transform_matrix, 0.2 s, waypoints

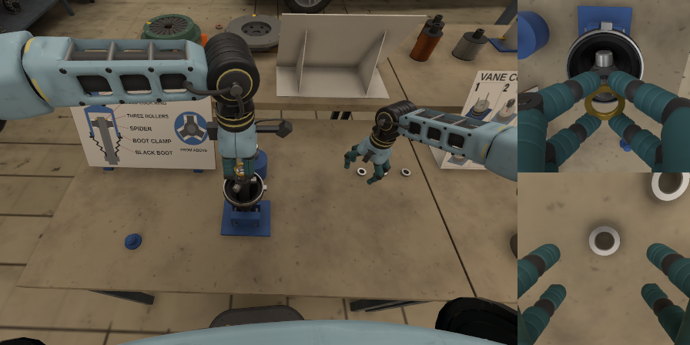R 523 -363 41, 0 1 -100, -75 -66 -1, 65, tips 19 -40 131, 19 40 131, -19 40 131, -19 -40 131. L 408 7 257, 0 0 -100, -100 9 0, 5, tips 19 11 131, 19 -10 130, -19 -10 131, -19 12 130. Base. Head -4 56. Camera 125 -7 661, 55 -4 -83, -8 -100 0
right matrix: 0.658 -0.753 0.004 0.523 -0.753 -0.658 0.005 -0.363 -0.001 -0.007 -1.000 0.041; gripper: 0.065; thumb: 0.019 -0.040 0.131; index: 0.019 0.040 0.131; middle: -0.019 0.040 0.131; ring: -0.019 -0.040 0.131
left matrix: -0.088 -0.996 -0.002 0.408 -0.996 0.088 -0.005 0.007 0.005 0.002 -1.000 0.257; gripper: 0.005; thumb: 0.019 0.011 0.131; index: 0.019 -0.010 0.130; middle: -0.019 -0.010 0.131; ring: -0.019 0.012 0.130
base: 0.000 0.000 0.000
head: -0.078 0.979

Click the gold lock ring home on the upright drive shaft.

right matrix: 0.658 -0.753 0.001 0.523 -0.753 -0.658 0.007 -0.363 -0.005 -0.005 -1.000 0.034; gripper: 0.039; thumb: 0.019 -0.027 0.131; index: 0.019 0.027 0.131; middle: -0.019 0.028 0.131; ring: -0.019 -0.027 0.131
left matrix: -0.081 -0.997 -0.006 0.408 -0.997 0.081 -0.003 0.007 0.004 0.006 -1.000 0.247; gripper: 0.000; thumb: 0.019 0.006 0.129; index: 0.019 -0.005 0.128; middle: -0.019 -0.002 0.128; ring: -0.019 0.007 0.128
base: 0.001 0.000 -0.001
